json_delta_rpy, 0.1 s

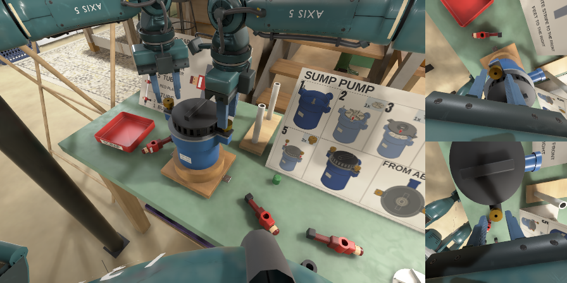R 467 56 233, 0 0 -100, 96 -27 0, 36. L 522 213 234, -1 0 -100, 52 -85 0, 36. Base. Head 11 46. Camera 108 16 524, 68 14 -72, 20 -98 0

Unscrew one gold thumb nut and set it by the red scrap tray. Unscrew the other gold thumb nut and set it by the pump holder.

{"right": {"position": {"x": 0.1, "y": -0.8, "z": -0.4}, "rotation": {"roll": 0.1, "pitch": 0.0, "yaw": -11.9}}, "left": {"position": {"x": -0.2, "y": 0.1, "z": 0.6}, "rotation": {"roll": -0.2, "pitch": -0.1, "yaw": -11.8}}}
